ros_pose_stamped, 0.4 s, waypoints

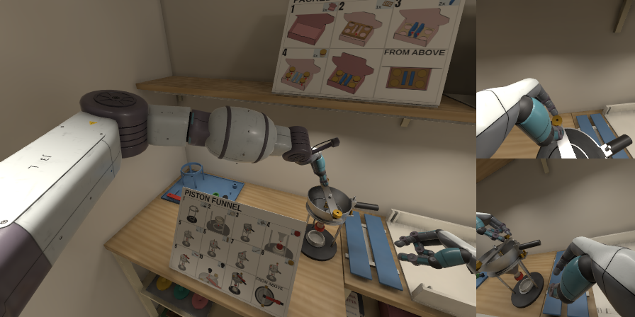R 517 -446 175, 27 71 -65, 93 -36 0, 10, tips 21 37 153, 23 80 154, 8 54 93. L 729 -252 267, -8 -51 -86, -99 13 2, 13, tips 21 -34 153, 23 -82 155, 9 -54 92. Base. Camera 138 9 696, 85 9 -52, 10 -99 0
right_pose: {position: {x: 0.5171, y: -0.4460, z: 0.1748}, orientation: {x: -0.749, y: -0.512, z: -0.346, w: 0.239}}
right_gripper: {position: 0.0099}
right_thumb: {thumb_x: 0.0210, thumb_y: 0.0367, thumb_z: 0.1532}
right_index: {index_x: 0.0232, index_y: 0.0797, index_z: 0.1545}
right_middle: {middle_x: 0.0081, middle_y: 0.0544, middle_z: 0.0928}
left_pose: {position: {x: 0.7285, y: -0.2519, z: 0.2675}, orientation: {x: 0.635, y: -0.724, z: 0.171, w: 0.208}}
left_gripper: {position: 0.0133}
left_thumb: {thumb_x: 0.0212, thumb_y: -0.0342, thumb_z: 0.1532}
left_index: {index_x: 0.0232, index_y: -0.0815, index_z: 0.1549}
left_middle: {middle_x: 0.0089, middle_y: -0.0544, middle_z: 0.0923}
base: {forward: 0.0000, left: 0.0000, turn_left: 0.000}

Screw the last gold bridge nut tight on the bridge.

right_pose: {position: {x: 0.5174, y: -0.4458, z: 0.1747}, orientation: {x: -0.749, y: -0.512, z: -0.345, w: 0.239}}
right_gripper: {position: 0.0101}
right_thumb: {thumb_x: 0.0210, thumb_y: 0.0364, thumb_z: 0.1532}
right_index: {index_x: 0.0230, index_y: 0.0795, index_z: 0.1544}
right_middle: {middle_x: 0.0080, middle_y: 0.0545, middle_z: 0.0930}
left_pose: {position: {x: 0.7265, y: -0.2518, z: 0.2672}, orientation: {x: 0.831, y: -0.488, z: 0.226, w: 0.139}}
left_gripper: {position: 0.0131}
left_thumb: {thumb_x: 0.0214, thumb_y: -0.0344, thumb_z: 0.1531}
left_index: {index_x: 0.0232, index_y: -0.0810, index_z: 0.1549}
left_middle: {middle_x: 0.0088, middle_y: -0.0548, middle_z: 0.0919}
base: {forward: 0.0001, left: 0.0000, turn_left: 0.000}
